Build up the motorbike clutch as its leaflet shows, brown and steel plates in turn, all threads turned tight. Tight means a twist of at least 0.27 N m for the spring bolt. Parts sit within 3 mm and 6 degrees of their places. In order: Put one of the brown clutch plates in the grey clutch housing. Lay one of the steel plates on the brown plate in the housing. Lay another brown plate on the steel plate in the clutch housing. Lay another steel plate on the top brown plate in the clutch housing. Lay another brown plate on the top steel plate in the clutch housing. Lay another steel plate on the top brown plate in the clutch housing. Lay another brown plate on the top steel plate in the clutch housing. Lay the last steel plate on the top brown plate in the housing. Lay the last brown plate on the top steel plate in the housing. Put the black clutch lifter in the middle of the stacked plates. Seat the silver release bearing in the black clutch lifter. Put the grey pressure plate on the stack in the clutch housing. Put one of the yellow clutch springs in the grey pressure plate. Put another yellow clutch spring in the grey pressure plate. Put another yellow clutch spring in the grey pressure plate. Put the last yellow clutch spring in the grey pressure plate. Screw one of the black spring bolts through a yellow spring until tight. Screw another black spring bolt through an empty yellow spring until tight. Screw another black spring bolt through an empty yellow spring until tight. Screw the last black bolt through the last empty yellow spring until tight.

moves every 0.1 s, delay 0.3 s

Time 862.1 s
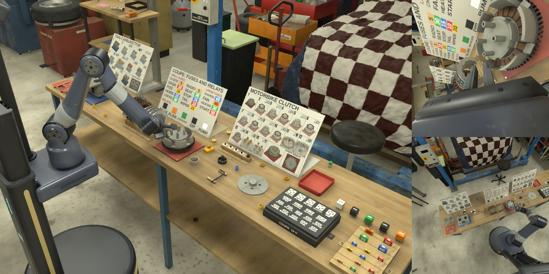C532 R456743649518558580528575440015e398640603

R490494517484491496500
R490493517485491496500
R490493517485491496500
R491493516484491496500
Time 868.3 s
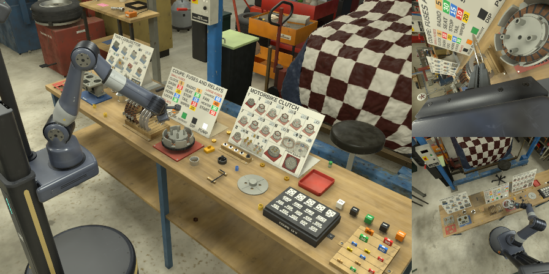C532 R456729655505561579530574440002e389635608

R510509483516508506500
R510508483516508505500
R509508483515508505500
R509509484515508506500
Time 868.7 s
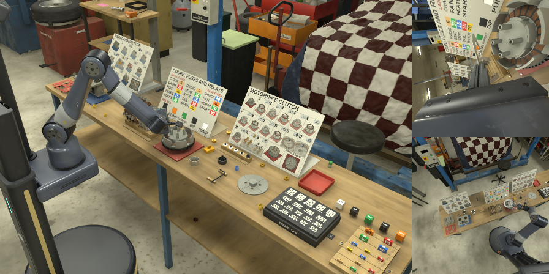C532 R460733648510541590516589457002e399641601

R510514483516508506500
R510519484515507505500
R506524488511505504500
R503525494506503502500
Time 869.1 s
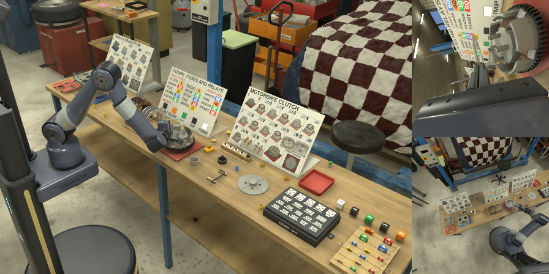C532 R465737641519520596504598478002e409650594

R501515498
R499504500
hold
hold
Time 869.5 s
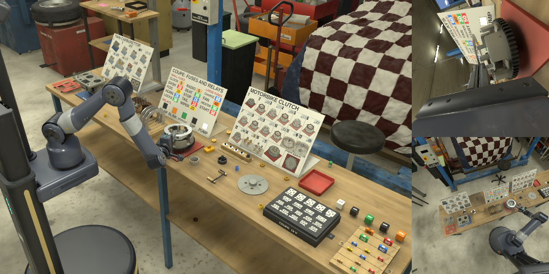C532 R467747636525508596498600493002e420663588

hold
hold
hold
R499499501
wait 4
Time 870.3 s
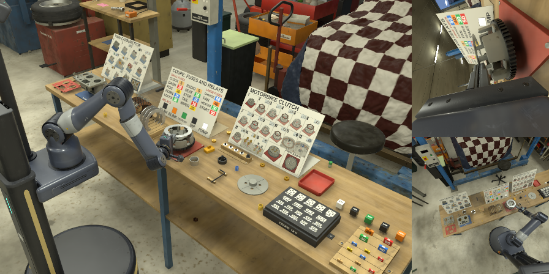C532 R467747636525508596498600492002e420664588

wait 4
R499500500
R499502500501499500500
R499504500
R499505500500499499500
R499504500
R499504500
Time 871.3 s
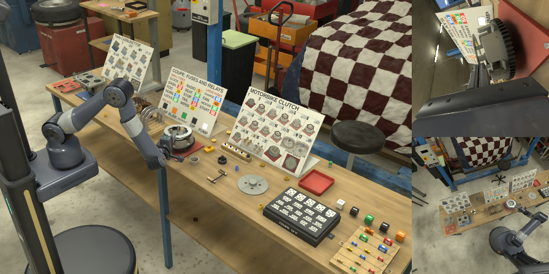C532 R467748636524508597498600493002e421665588

R499504500
R500505500
R500505500
R499504500
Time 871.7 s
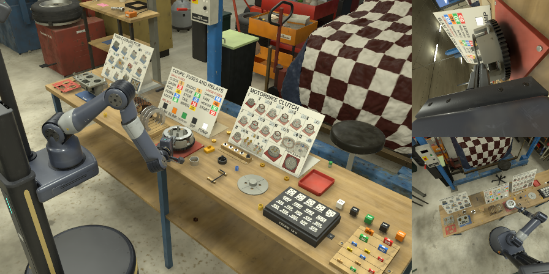C532 R467751636524508597499600492002e422667588

R499504500
R499505500
R499505500
R499504500
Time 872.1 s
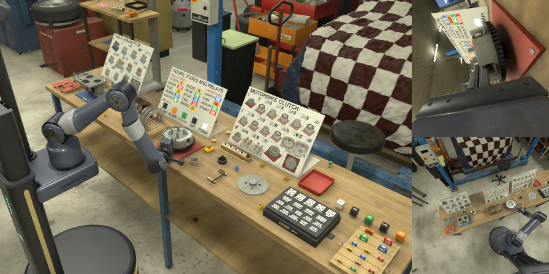C532 R467753636524508597499600492002e423669587

R499504500
R499504500
R499504500
hold
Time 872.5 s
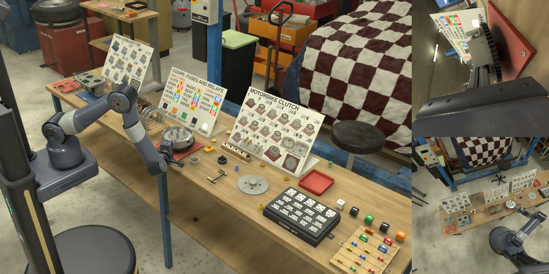C532 R467755636524508597499600492002e424671587

hold
hold
R499499500500500500510
R499499500500500500507
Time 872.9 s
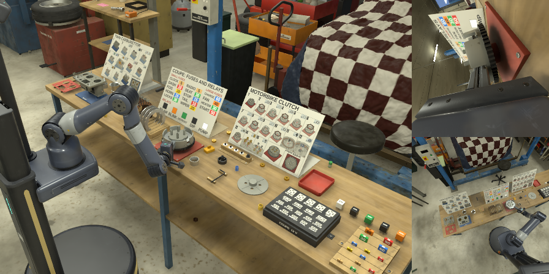C532 R467757636524508597499600492002e425672587

hold
hold
R498501496
R496501487
